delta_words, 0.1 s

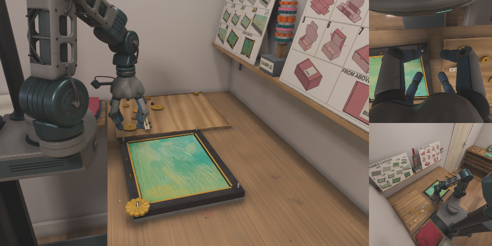R -183 425 889, -1 100 0, 56 1 83, 66, tips 0 -43 158, 42 0 157, 0 43 158, -42 0 157. Base. Camera 520, 0 44 90, 100 -1 0

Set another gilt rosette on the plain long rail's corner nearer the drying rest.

R left 12 away 53 ccw 1 open 1t500500500i500500500m500501500r499500500 B500500500
